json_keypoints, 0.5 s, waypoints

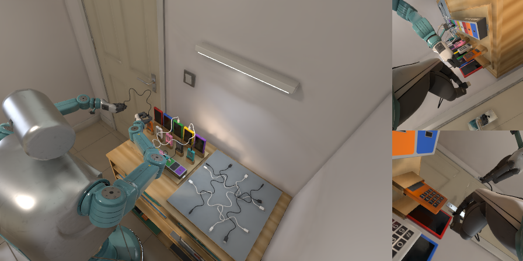R 680 91 966, 97 -19 -17, 19 98 -2, 0, tips 18 37 105, 19 53 108, 6 45 62. L 641 258 992, 94 -19 -28, 20 98 0, 3, tips 16 -34 124, 17 -58 125, 7 -45 63. Base. Camera -79 -552 1843, 65 27 -71, 47 -88 9
{"right": {"points": [563.8, 114.3, 987.3, 677.8, 81.4, 966.6, 681.6, 101.0, 966.2], "thumb": [17.8, 37.2, 105.4], "index": [19.2, 53.3, 107.5], "middle": [6.4, 45.4, 62.3]}, "left": {"points": [527.9, 281.2, 1025.6, 643.1, 269.7, 991.9, 638.6, 247.2, 992.0], "thumb": [16.2, -33.6, 124.1], "index": [16.6, -58.2, 125.3], "middle": [6.6, -45.0, 62.6]}, "base": [0.0, 0.0, 0.000]}

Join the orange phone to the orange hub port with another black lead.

{"right": {"points": [563.5, 114.5, 985.7, 677.5, 81.6, 964.9, 681.3, 101.2, 964.5], "thumb": [20.8, 58.2, 91.4], "index": [23.6, 32.5, 91.0], "middle": [6.4, 44.5, 63.1]}, "left": {"points": [528.0, 281.3, 1023.0, 642.9, 268.6, 989.2, 639.0, 249.0, 989.2], "thumb": [18.5, -59.3, 114.1], "index": [20.3, -33.9, 114.2], "middle": [6.5, -45.0, 63.0]}, "base": [-0.2, -0.2, 0.000]}
